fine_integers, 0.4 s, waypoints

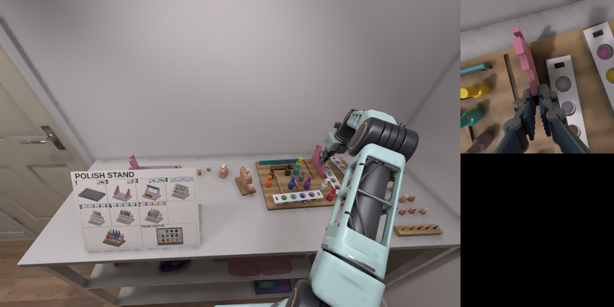R 671 -354 94, 27 1 -96, 4 -100 0, 7. Base. Head -2 40. Camera 5 132 714, 76 -3 -65, -3 -100 0
67050,-35421,9380,-31046,-696,-4322,713,0,0,0,-345,7034

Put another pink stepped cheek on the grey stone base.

66791,-30675,15540,-31060,-691,-4357,34,-2,3,0,-350,7037
